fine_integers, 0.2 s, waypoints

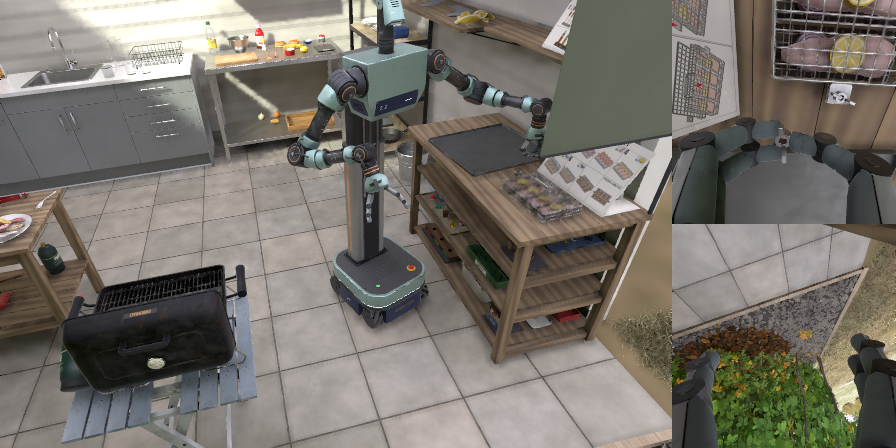R 429 -299 960, 57 0 -82, 46 83 32, 126, tips 0 -75 146, 12 74 147, -12 74 147. L 438 558 910, 0 0 -100, -31 -95 0, 4, tips 0 13 129, 12 -10 131, -12 -7 130. Base. Camera 1451 -1161 1870, -69 43 -58, 56 83 -6
42950,-29895,96008,7471,24374,2357,12610,0,-7494,14556,1152,7370,14671,-1151,7370,14671,43759,55835,91034,-30981,4956,88,396,0,1268,12904,1152,-992,13081,-1152,-684,13005,0,0,0

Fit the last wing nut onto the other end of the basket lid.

42864,-29770,96125,7451,24356,2354,12610,0,-7487,14560,1151,7360,14675,-1151,7360,14675,43668,55972,91016,-30985,4951,78,0,0,71,12194,1151,308,12187,-1152,25,12669,841,-5686,-115
